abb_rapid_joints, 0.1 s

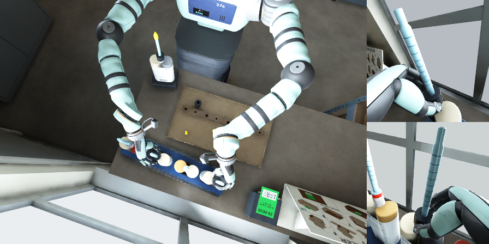R joints 98 36 -84 55 110 -41 61, 714 -24 244, -1 57 -82, 100 1 0, 29, tips 13 18 104, 18 60 106, 3 60 106. L joints 108 47 -103 67 88 -71 143, 729 221 245, 41 -24 -88, -51 -86 0, 29, tips 13 -18 105, 17 -60 106, 3 -60 106. Torso joints 229. Base. Camera 721 90 1061, -20 -7 -98, -31 95 0
T_ROB_R: MoveAbsJ [98.4,36.5,-84.1,55.1,110.5,-41.3,60.8], vmax, fine, tool0;
T_ROB_R: g_MoveTo 28.9;
T_ROB_R: Set_thumb [12.8,18.2,104.4];
T_ROB_R: Set_index [18.1,59.7,105.7];
T_ROB_R: Set_middle [3.1,59.8,105.6];
T_ROB_L: MoveAbsJ [107.6,46.9,-103.2,66.9,88.0,-71.4,143.1], vmax, fine, tool0;
T_ROB_L: g_MoveTo 28.9;
T_ROB_L: Set_thumb [12.6,-18.3,104.8];
T_ROB_L: Set_index [17.4,-59.9,105.6];
T_ROB_L: Set_middle [3.1,-59.6,105.6];
Set_torso [229.5];
Set_base [0.0,0.0,0.0];

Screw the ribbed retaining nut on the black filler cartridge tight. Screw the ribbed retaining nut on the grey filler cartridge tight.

T_ROB_R: g_MoveTo 11.7;
T_ROB_R: Set_thumb [12.8,19.2,103.6];
T_ROB_R: Set_index [18.1,57.1,105.7];
T_ROB_R: Set_middle [3.0,57.3,105.8];
T_ROB_L: g_MoveTo 11.4;
T_ROB_L: Set_thumb [13.6,-31.0,101.9];
T_ROB_L: Set_index [17.4,-52.8,103.7];
T_ROB_L: Set_middle [3.1,-56.3,104.7];
